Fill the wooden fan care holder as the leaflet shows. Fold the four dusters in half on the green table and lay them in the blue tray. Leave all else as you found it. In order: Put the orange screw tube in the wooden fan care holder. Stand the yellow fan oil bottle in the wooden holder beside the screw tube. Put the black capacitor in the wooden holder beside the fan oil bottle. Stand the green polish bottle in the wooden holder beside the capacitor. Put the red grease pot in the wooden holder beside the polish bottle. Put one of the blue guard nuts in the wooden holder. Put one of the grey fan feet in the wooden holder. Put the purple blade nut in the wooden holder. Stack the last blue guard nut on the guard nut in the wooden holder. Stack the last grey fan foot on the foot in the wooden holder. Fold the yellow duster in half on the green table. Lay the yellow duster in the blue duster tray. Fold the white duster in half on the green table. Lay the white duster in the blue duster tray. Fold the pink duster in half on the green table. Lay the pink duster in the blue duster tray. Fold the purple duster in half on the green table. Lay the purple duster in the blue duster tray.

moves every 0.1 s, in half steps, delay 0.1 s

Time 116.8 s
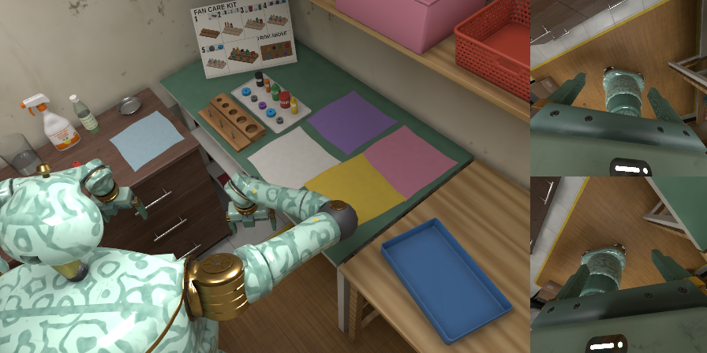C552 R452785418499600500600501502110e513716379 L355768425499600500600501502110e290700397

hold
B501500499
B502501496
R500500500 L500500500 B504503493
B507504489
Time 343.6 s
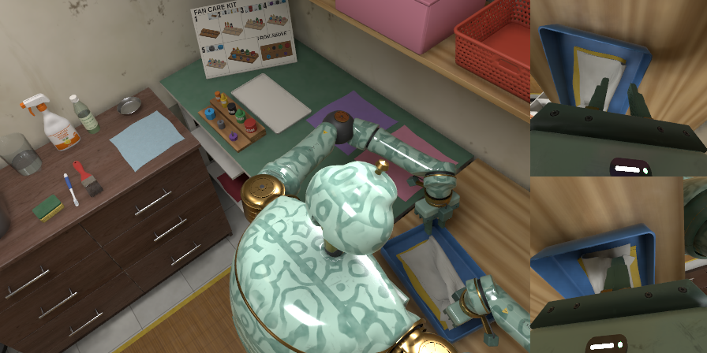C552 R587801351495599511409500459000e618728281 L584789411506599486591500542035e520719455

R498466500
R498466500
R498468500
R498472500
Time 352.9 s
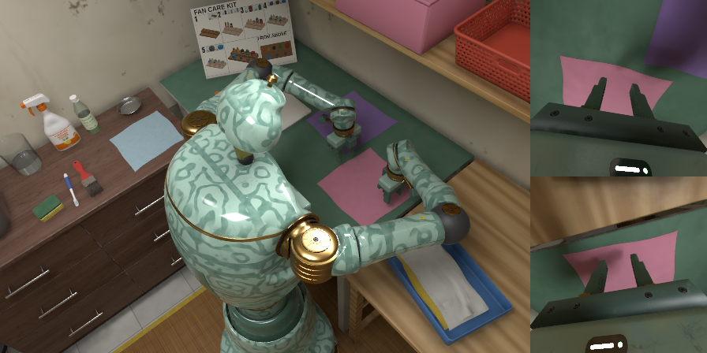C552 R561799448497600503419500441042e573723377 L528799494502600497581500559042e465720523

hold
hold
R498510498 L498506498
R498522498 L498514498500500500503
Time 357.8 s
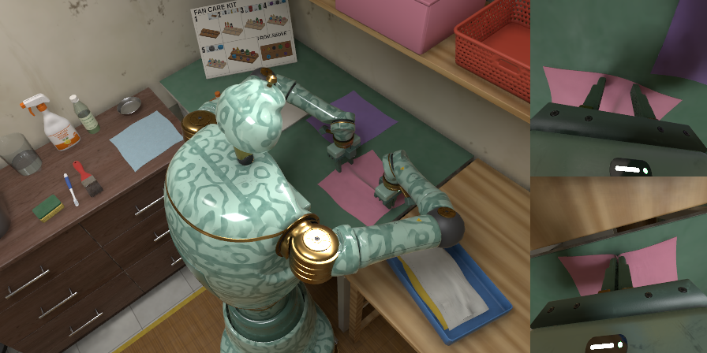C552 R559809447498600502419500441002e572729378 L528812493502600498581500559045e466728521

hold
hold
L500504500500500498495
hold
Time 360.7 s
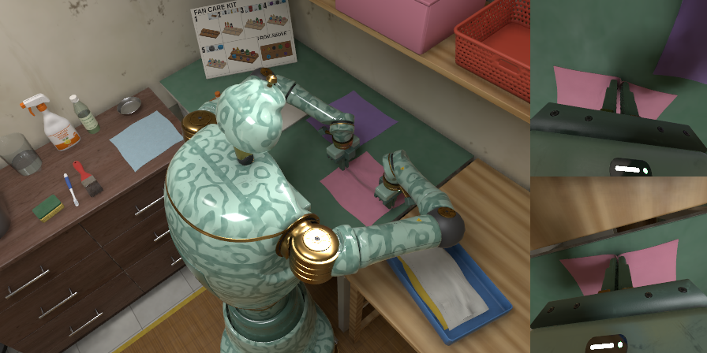C552 R559809447498600502419500441002e572729378 L527812493502600498581500559003e466728521

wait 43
L494504497
hold
hold
hold
R500488498 L494492497
R500476498502502500500 L494478497
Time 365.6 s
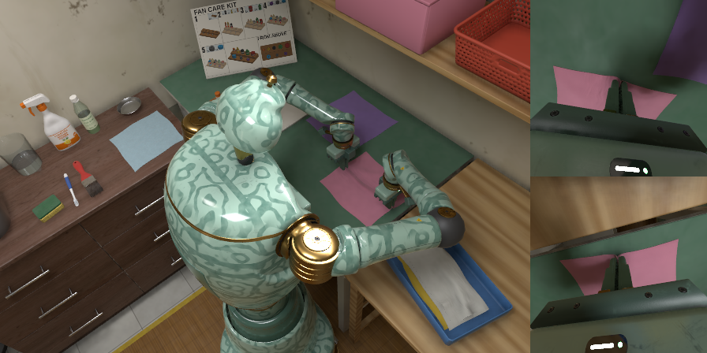C552 R559808447498600502419500441002e572728378 L527811493501600497581500559003e466728521

R500462500 L500458498500502498500
R500454502502500502500 L502448500498502498500
R499454504 L500446502
R501458504502498502500 L498452502498498500500
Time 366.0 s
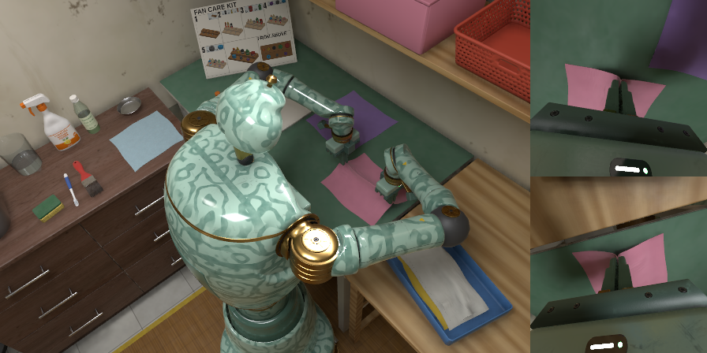C552 R559800447497600504419500442002e573725376 L527803493502600497581500558003e464724522

R501458504 L498452502
R500458502 L500450502498498498500
R499456504502498500500 L498450502
R499454504 L498450502498498500500
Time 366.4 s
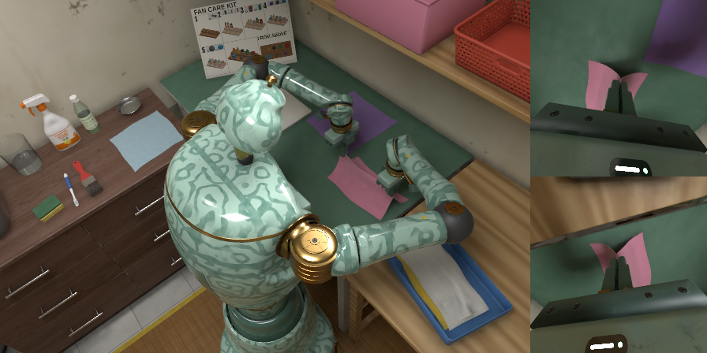C552 R560791448497600505419500441002e574720376 L527792493504600496581500559003e462718524

R500456502502498502500 L498452502498498500500
R500462500 L498456500
R500470500502500502500 L498464498498500498500
R500478500 L500476498
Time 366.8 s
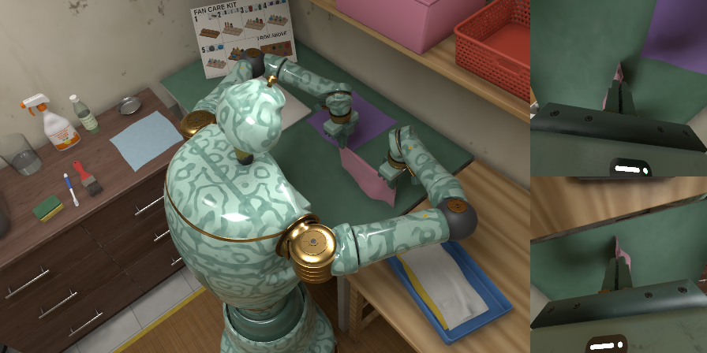C552 R560782448495600506420500440002e575714374 L526782493505600494580500560003e460712526

R500488500 L500488500
hold
hold
hold
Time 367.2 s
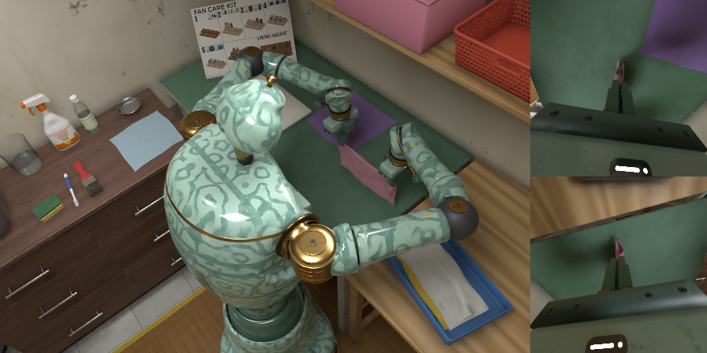C552 R560780448495600506420500440002e575713374 L526780493505600494580500560003e460711526

hold
R493506493 L491506495
R486516488 L484514487
R478524483 L476524482
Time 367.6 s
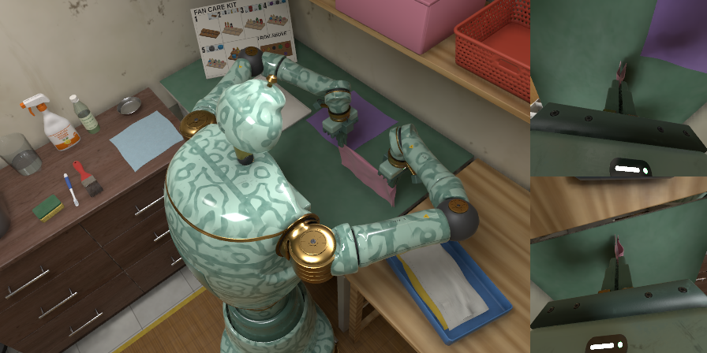C552 R559781448495600506420500440002e575714374 L525781493505600494580500560003e459711526

R473528480 L473530480500498500500
R469532477 L471532477
R469532477e500528486 L471532477
R469534477 L471532477
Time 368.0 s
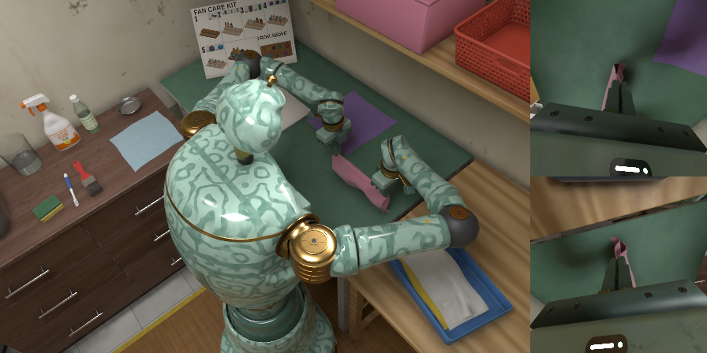C552 R553788443495600506420500440002e575717371 L519788488505600494580500561003e457715527

R471534477 L469534477
R471532477 L471534477
R471532477 L471532477
R471534477 L471532477
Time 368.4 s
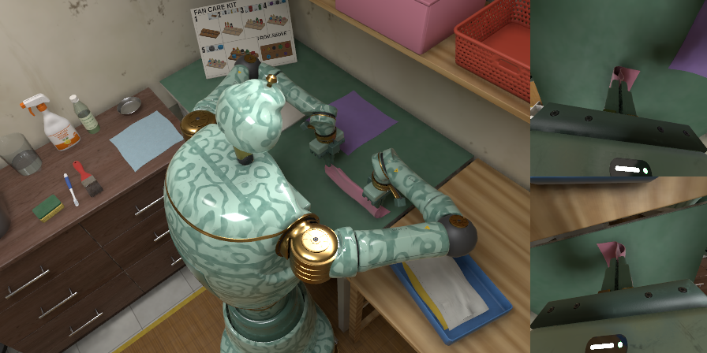C552 R547795439495600506420500440002e575723369 L513795483505600494580500561003e455719527

R471534477 L471534477
R471532477 L471534477
R471534477500498500500 L471532477
R475530480 L473530480
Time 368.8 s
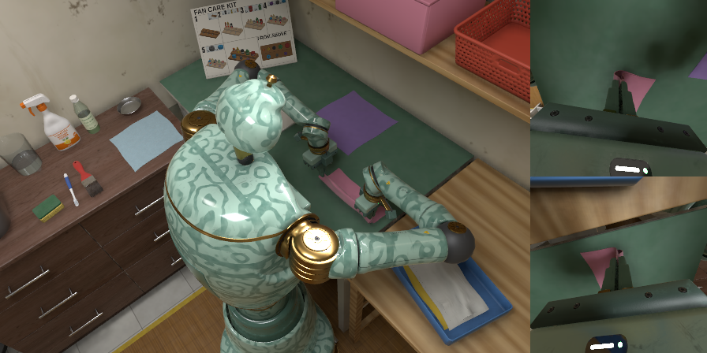C552 R541803434495600506420500440002e574728367 L507803479505600494580500561003e454724527

R476526482 L476526482
R482520485 L482520485
R485514490 L485514490
R493508495 L491508495
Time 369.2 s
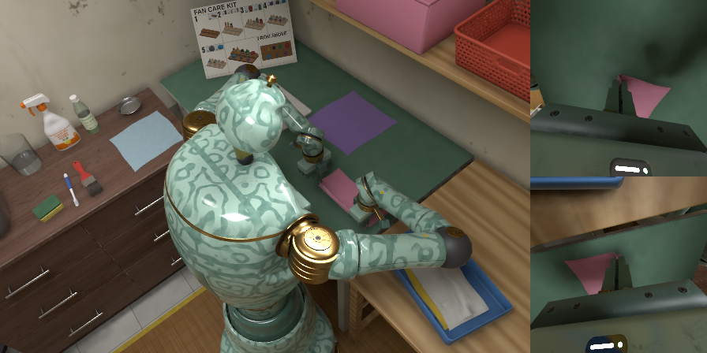C552 R536808430495600506420500439002e574731366 L503808475505600494580500561003e453728527

R496502497
hold
hold
R496500497500500500513 L497500495500500500512
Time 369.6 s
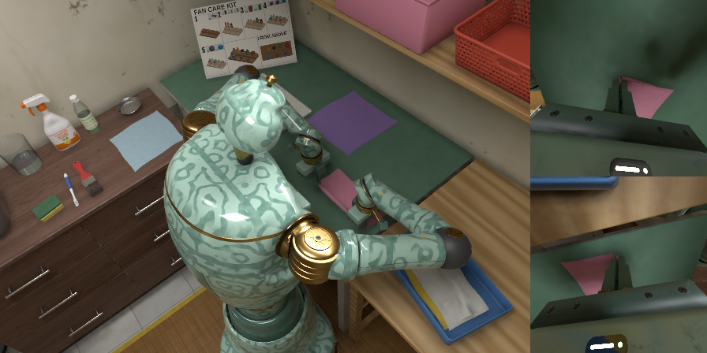C552 R536809430495600506420500439002e573732366 L502809475505600494580500561003e453729527

R493500495500500500528 L493500493500500500527
R491502493 L491500493
R491500493500500500510 L491498493500500500510
R493490495502500500500 L493492495498500498500
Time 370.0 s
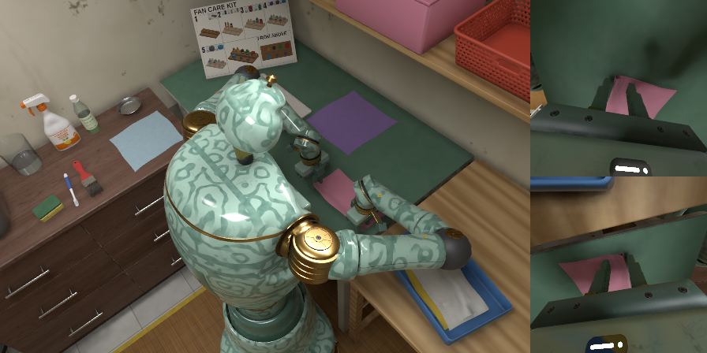C552 R534809429495600506420500439040e573733366 L500809474505600494580500561039e453729527

R495482495504500503500 L496484497496500497500
R498476498504500503500 L498476500496500497500
R500474500 L498474500
R500474500502500502500 L498474500498500500500
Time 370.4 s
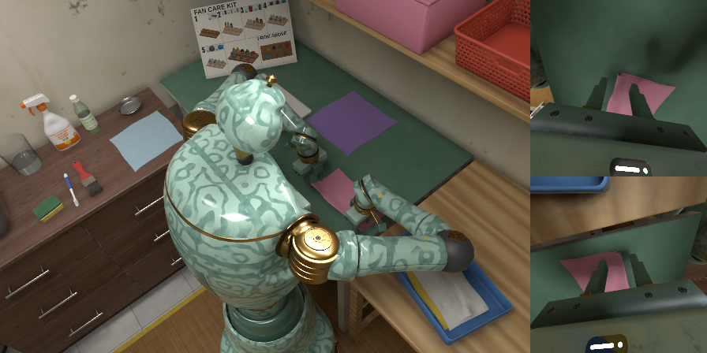C552 R534805428494599509420500439040e574731364 L500804473506599492579500561040e450727528

R498474500 L500474498
R498484500502500500500 L500482498498500498500
R500494500
hold
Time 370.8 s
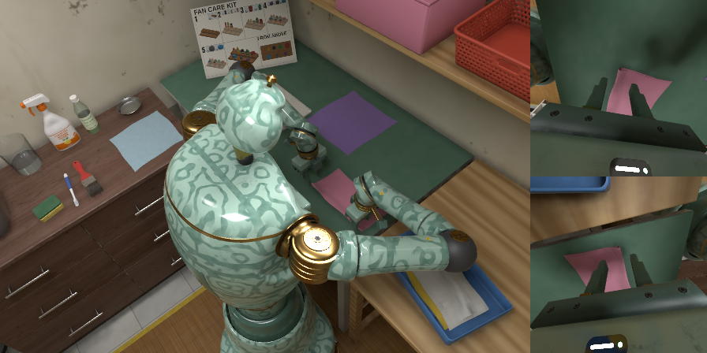C552 R534801428493599510420500439040e575729363 L500801473507599491580500561040e449725529

L500500500
hold
hold
R498508500 L500508500
R498518500 L500518498
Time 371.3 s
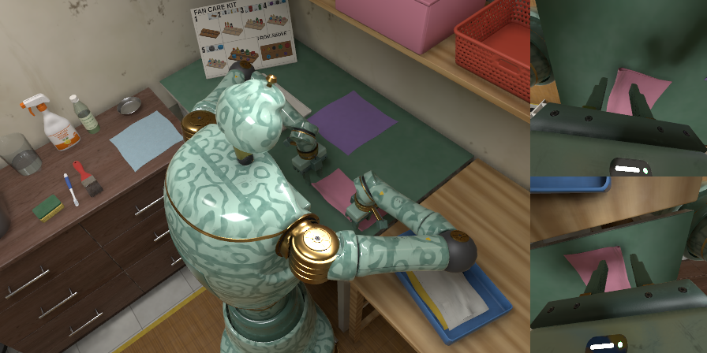C552 R534801428493599510420500439040e575729363 L500801473507599491580500561040e449725529

R496528497498500500500 L498528498502500502500
R496532497 L500532498
R498532498498500498500 L500532498
R496528497 L500528498502500500500
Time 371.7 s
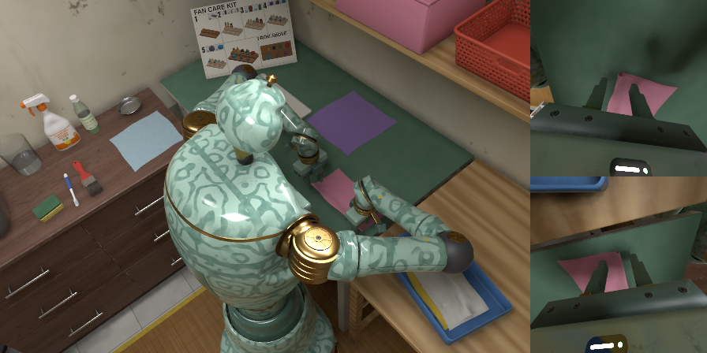C552 R533807428493599509420500439040e574732364 L500807473506599491580500561040e451728528

R498522500 L498522498
R498516500500500500493 L500516498500500500493
R500508500 L502506500
R504502503500500500487 L502504502500500500492
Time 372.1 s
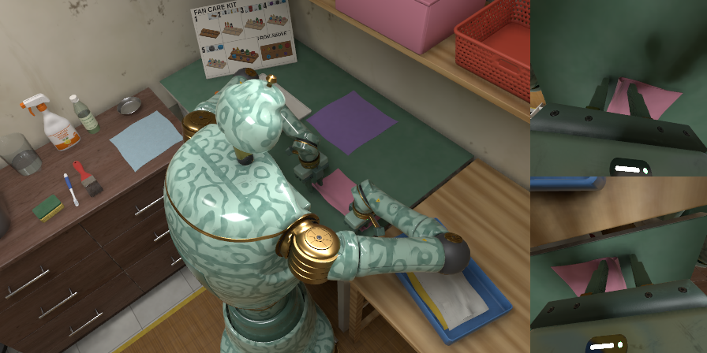C552 R533812428494599509420500439034e573735364 L500811473506600492580500561033e451731527

R506502503 L504504503
R506502503500500500493 L506504503500500502494
R507502505 L507504505
R505502505500500500492 L505504505500500500491
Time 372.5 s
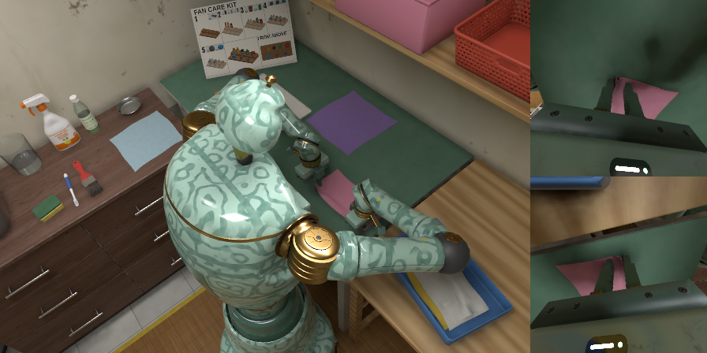C552 R534812429494599509421501439018e573735365 L501811473506600492580500561019e452731526

R505502505 L507504507
R505502505500500500497 L505504505500500500497
R507502505 L507504507
R509502505 L509504507
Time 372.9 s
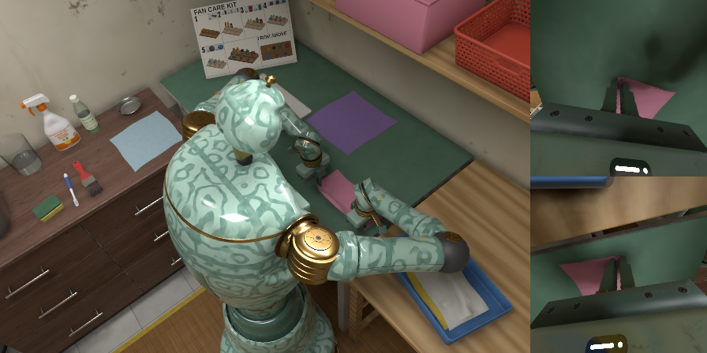C552 R535812429494599508420501439007e573735365 L502811474506600493580500561008e452731526

R509502505 L509504507
R507502505 L509504507
R505500505 L507502507
hold
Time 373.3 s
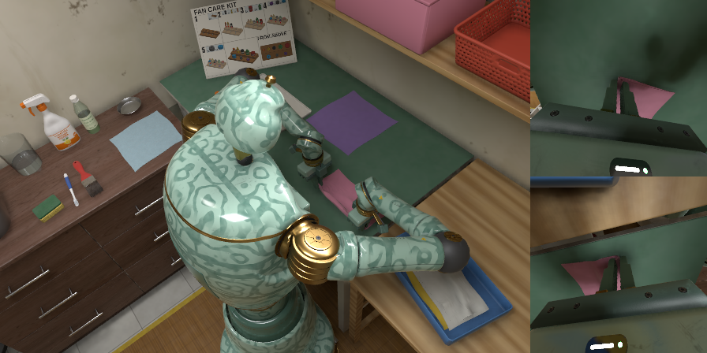C552 R536812430494599508421500439007e573734365 L503811475505600492580500561008e453731526

R502500502500500500495 L504500503
R502498500 L502498502
L502500502500500500495
R500498500
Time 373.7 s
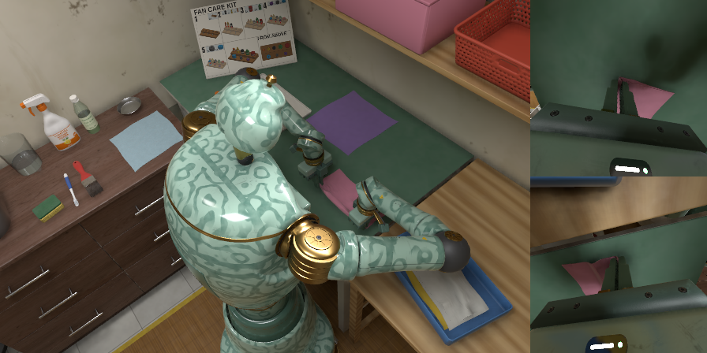C552 R536812431494599508420500439002e573734365 L503811475506600492580500561006e453731526

hold
hold
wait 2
R502484502500502500500 L502484502500502498500
R506470503 L505468505
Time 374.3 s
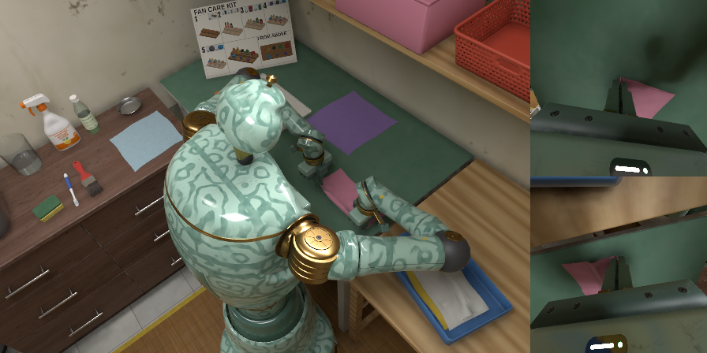C552 R536811431494599508420500439002e573734365 L503811475506600492580500560002e453731526

R508462503500502502500 L507462505498502500500
R509462505502502502500 L510462503498502500500
R518454513 L519454511
R528442518 L530442519498500500500
